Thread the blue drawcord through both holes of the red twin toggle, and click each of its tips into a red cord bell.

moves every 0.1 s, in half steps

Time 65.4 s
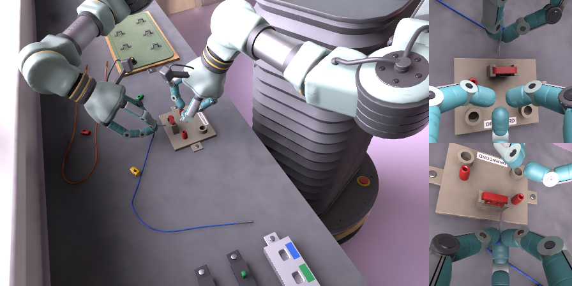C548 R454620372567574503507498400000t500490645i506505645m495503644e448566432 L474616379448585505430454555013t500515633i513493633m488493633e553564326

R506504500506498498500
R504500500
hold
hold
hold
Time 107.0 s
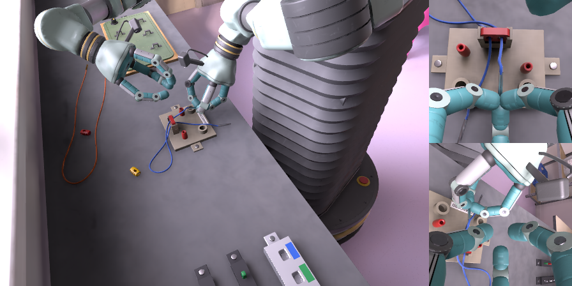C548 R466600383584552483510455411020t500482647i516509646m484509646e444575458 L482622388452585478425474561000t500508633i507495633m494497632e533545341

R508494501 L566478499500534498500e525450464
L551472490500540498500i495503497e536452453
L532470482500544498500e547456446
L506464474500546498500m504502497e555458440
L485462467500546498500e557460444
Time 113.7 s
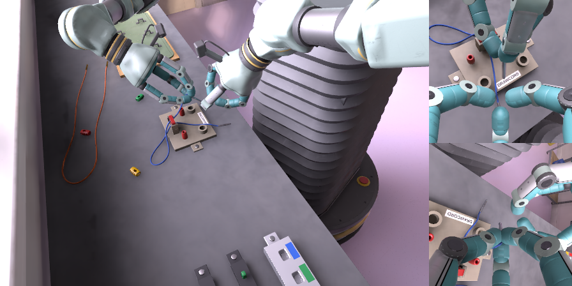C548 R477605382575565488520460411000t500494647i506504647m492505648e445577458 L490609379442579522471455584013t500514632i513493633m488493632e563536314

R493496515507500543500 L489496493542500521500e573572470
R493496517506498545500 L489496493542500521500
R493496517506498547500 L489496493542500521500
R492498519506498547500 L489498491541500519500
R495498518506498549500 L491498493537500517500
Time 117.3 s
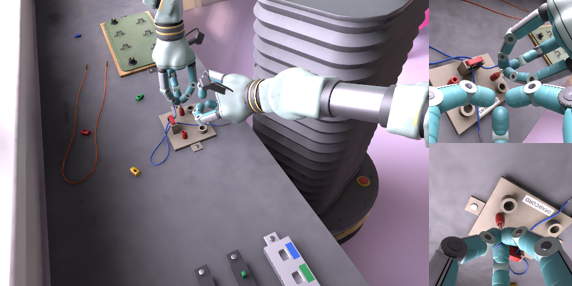C548 R470616392495599487541490409000t500494647i506504647m492506648e440566462 L485608377429547552485417554013t500514632i513493633m488493632e581556309

R502516502t500511494i488492492m514491491
R502516500t500512494i486492491m515490490
R502514502i486491491m516490490
R502514502t500512494
hold
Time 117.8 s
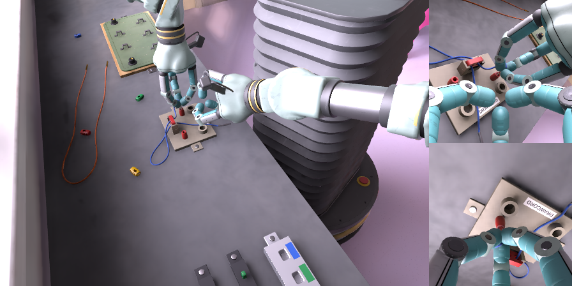C548 R470618392495599487541490410000t500495647i506504647m492506647e441567462 L485608377429547552485417554013t500514632i513493633m488493632e581556309

hold
R502504502
R502502502
R502498502
R502496502
R502492500
R502488500
R502488500t500510494i488493492m514490491
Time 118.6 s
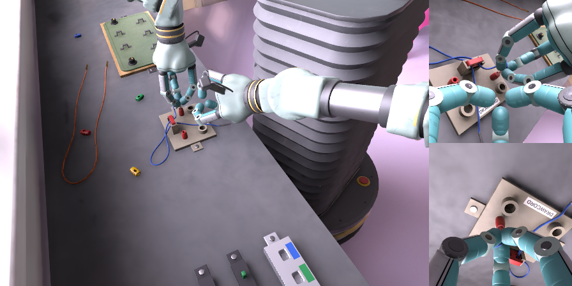C548 R469617392496599487541490409000t500495647i506504647m492506648e440567462 L485608377429547552485417554013t500514632i513493633m488493632e581556309

R504488500t500509496i490494494m512492493
hold
hold
Rt500509495
hold
hold
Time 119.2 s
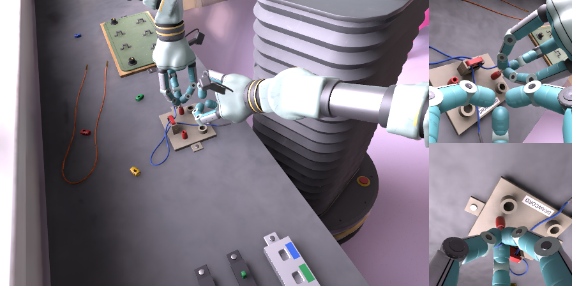C548 R470616392496599487541490409000t500495647i506504647m492506648e440566461 L485608377429547552485417554013t500514632i513493633m488493632e581556309

R502498502
R502500502
R502502502
R502504500
R502504500
R502504500
hold
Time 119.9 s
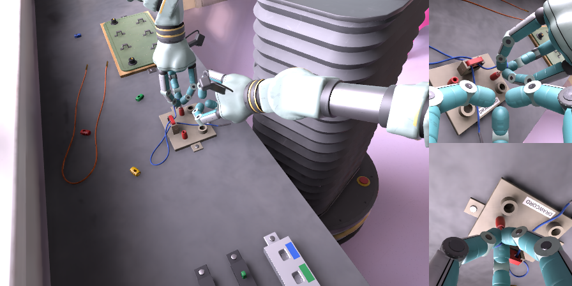C548 R470617392496599488541490409000t500495647i506504647m492506648e441567462 L485608377429547552485417554013t500514632i513493633m488493632e581556309

hold
hold
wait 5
Rt500506496i492495495m510493494
Rt500499498i499499498m503497497
Rt500493499i505503499m497501498
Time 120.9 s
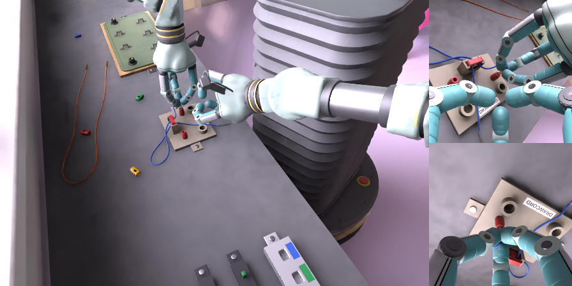C548 R470617392496599487541490409001t500493647i508504647m492505647e441567462 L485608377429547552485417554013t500514632i513493633m488493632e581556309

Rt500492500i506504500m495502499
Rt500492500i506504500
Rt500496501i503502501
Rt500499500
hold
Rt500501500
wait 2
R502494502
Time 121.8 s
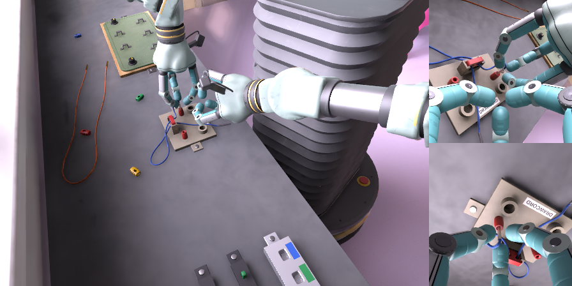C548 R470617392496599487541490409014t500485647i513507647m487507647e441567462 L485608377429547552485417554013t500514632i513493633m488493632e581556309

R502488502
R502476502498500498500
R500468502498500496500
R498460500499500488500
R494456496500500480500 L504498502498500498500
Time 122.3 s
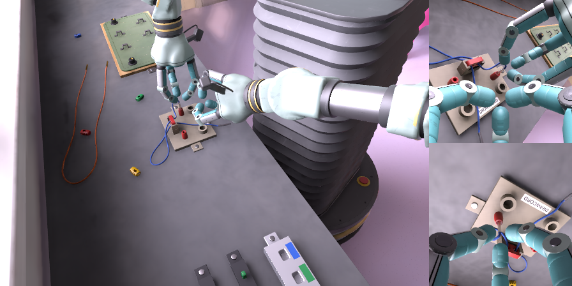C548 R470613393498599487541489409014t500486647i513507647m487507647e440565462 L485608377429547552485417554013t500514632i513493633m488493632e581556309

R489456489498500470500 L506498504495500492500
R483458485499500462500 L507500507491500485500
R479460482498500456500 L509502507486498477500
R480462480496500454500 L513504509482498468500
R480462478496498452500 L515504509479498462500e430402516
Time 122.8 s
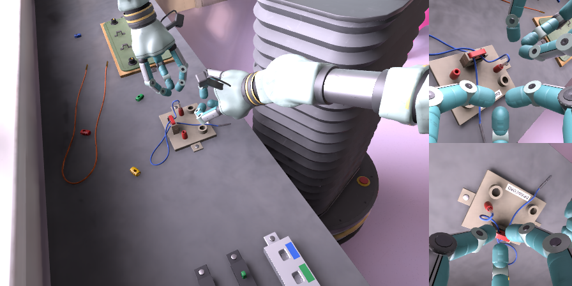C548 R467605389524596486537478410014t500486647i513507647m487507647e439564465 L486609378434558548475423559013t500514632i513493633m488493632e576549309

R480462478496500452500e500504494 L517506509477498460500e420388526
R480462478496500450500e501504482 L519506510475498458500e415384537
R482462478498500452500e502504476 L519508508475498456500
R482462478498500452500 L519506510473498456500
R482464478498500452500 L519506510473498456500
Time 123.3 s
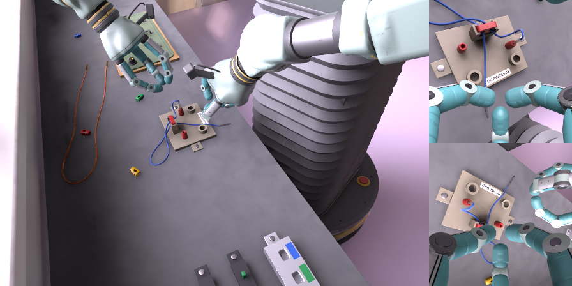C548 R463598385556582484527464410014t500486647i513507647m487507647e440565462 L490612379455582536455445570013t500514632i513493633m488493632e560527317

R484466479498500456500 L519506510475498458500
R486470481497500462500 L519508510475498458500
R491476485496500470500 L517508509475498458500
R495482490498500480500 L517508511475498456500
R498488496499500488500 L517508511475498456500
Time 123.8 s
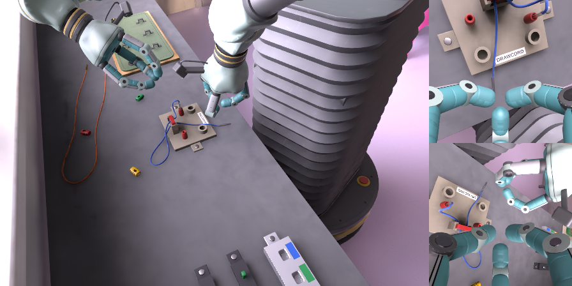C548 R460592381575564483516457411014t500486647i513507647m487507647e440565457 L493614380482597519441474576013t500514632i513493633m488493632e545514331

L519510512477498458500
L517514511479498462500
L517522509483498466500
L513528507486500475500
R504498500 L512530505489500483500e472534526
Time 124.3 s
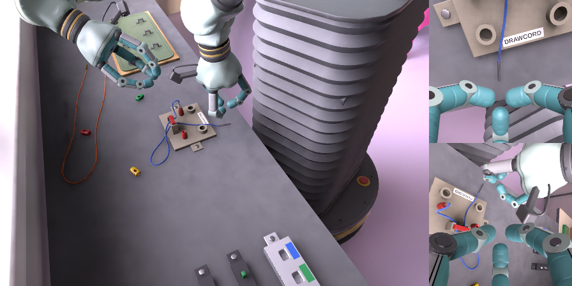C548 R460591381577562483515456411014t500486647i513507647m487507647e440565456 L497618382508600505437502577013t500514632i513493633m488493632e534515344

L510526503e483536509
L508522501e492534497
L506512500e499526492
L504506500500500500500e500516494
hold
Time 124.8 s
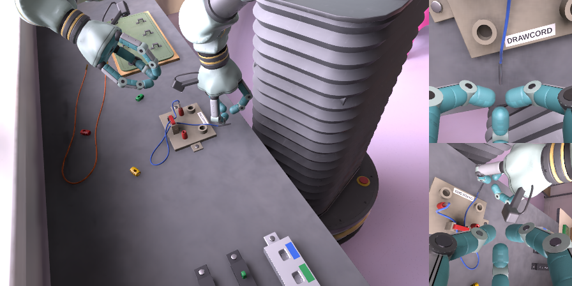C548 R460591381577562483515457411014t500486647i513507647m487507647e440565456 L498623382512599502437506577013t500514632i513493633m488493632e532520344

L502498500
hold
hold
L502502500
L504508500
L504516500
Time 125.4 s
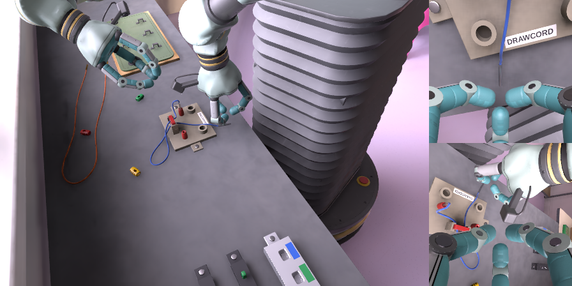C548 R460591381577562483515457411014t500486647i513507647m487507647e440565456 L498624382512599502437506577013t500514632i513493633m488493632e532521344

L506522500e496532496
L506528500e499538492
L506530500500498500500e501544488
L506528500
L506522502
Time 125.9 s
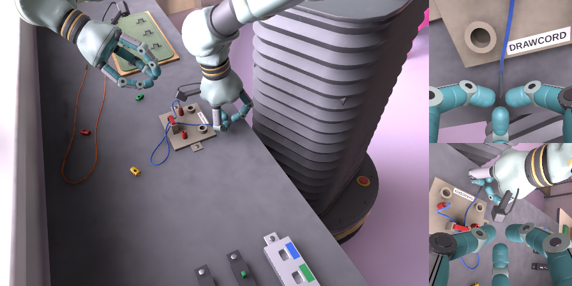C548 R460591381577562483515457411014t500486647i513507647m487507647e440565456 L499630382512599502436506577013t500514632i513493633m488493632e532527343

L504514502
L504508502
L502504500
hold
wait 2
Rt500496500i503502500m497502500 Lt500495500i496503500m504502500
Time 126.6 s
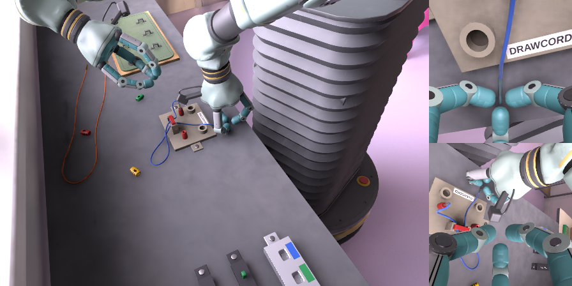C548 R460591381577562483515457411014t500486647i513507647m487507647e440565456 L499632382512599502436506577012t500514632i512493632m488493632e532529343

hold
Rt500497500 Lm504503500
Lt500496500i496502500m504503500
Lt500496500i496502500m504503500
Lt500500499i499500500m501501499
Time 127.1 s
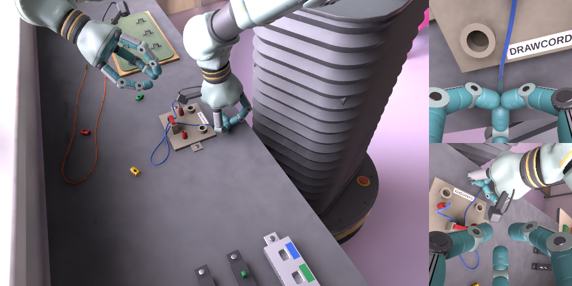C548 R460591381577562483515457411021t500482647i516509647m484509647e440565456 L499631382512599502436506577002t500509633i508495633m492496633e532529343

Lt500499498i497502497m504502496
Lt500498497i496502496m505503495
L504498500t500496498i496503497
L504494500m504502497
L504484500m504502498
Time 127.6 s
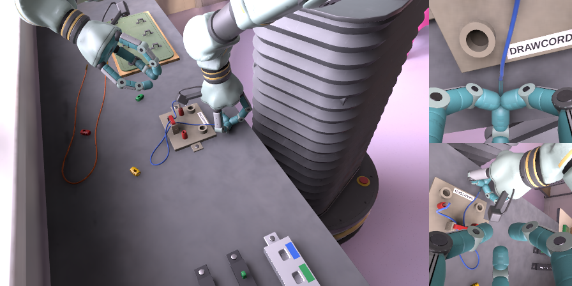C548 R460591381577562483515457411021t500482647i516509647m484509647e440565456 L499632382512599502436506577001t500509632i507495632m493496632e532529343

L502474500
L500460500500502504500
L498450500499504510500
L494444498501510516500
L491442493500514524500
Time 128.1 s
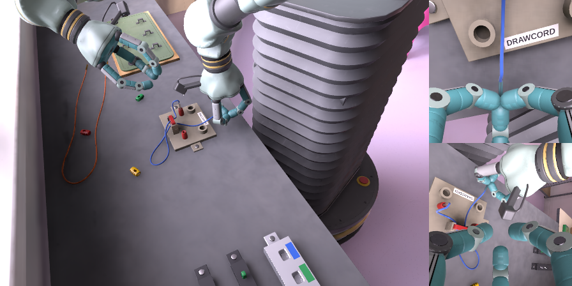C548 R460591381577562483515456411021t500482647i516509647m484509647e440565456 L498624382508600501438504578001t500509632i507495632m493496633e534523342

L487444493499518532500
L483448491499520538500
R506498500 L479454490499522542500
R508500501 L473462488501524542500
R514504499 L469468487501522542500
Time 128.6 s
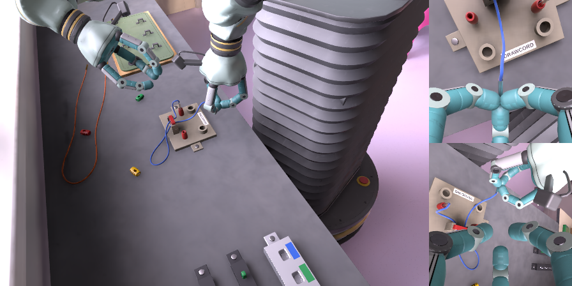C548 R460591381577562483515457411021t500482647i516509647m484509647e440565456 L494615380485599501449491586001t500509632i507495632m493496633e540514337

R520510498 L465476485499520538500
R528514496 L471482488499516532500
R535520495 L477488490500512522500
R538522497 L487492493501508514500i497504497
R536520497 L492494495499504508500
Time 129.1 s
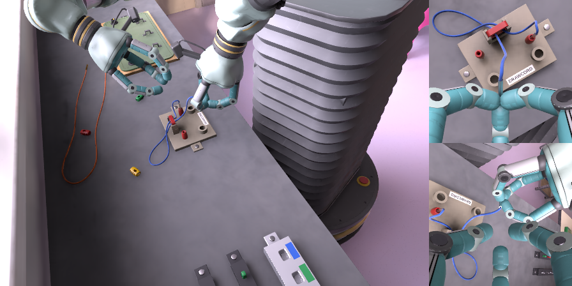C548 R465594380577562483515457411021t500482647i516509647m484509647e442569457 L487611378463593505463481591001t500509632i507495632m493496633e545514332

R530516498
R522510498 L502498500
R516506499
R510502499
hold
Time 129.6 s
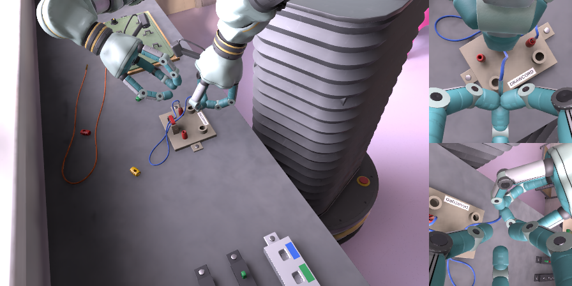C548 R469598380577562483515457411021t500482647i516509647m484509647e443572457 L486611377461592505465480591001t500509632i507495632m493496632e545514331

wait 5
L504498498
hold
hold
hold
R506498500504502500500 Li497505496m503502498
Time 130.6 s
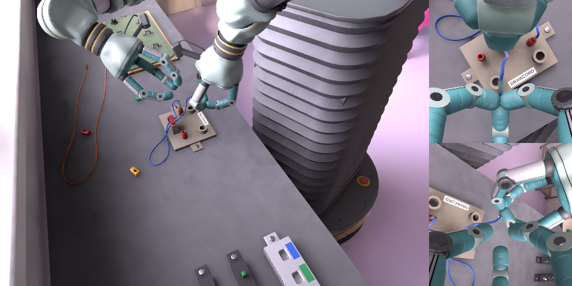C548 R470598380577562483515457411021t500482647i516509647m484509647e443572457 L486611377461592505465480592001t500509632i507495632m493496632e545514331

R508500501508504501500
R510502499512508501500
R514504499518514499500 Lt500497498i497504497m502501499
R518506499524518500500 Lt500498499i498503498
R522508498526522498500 Lm503502498
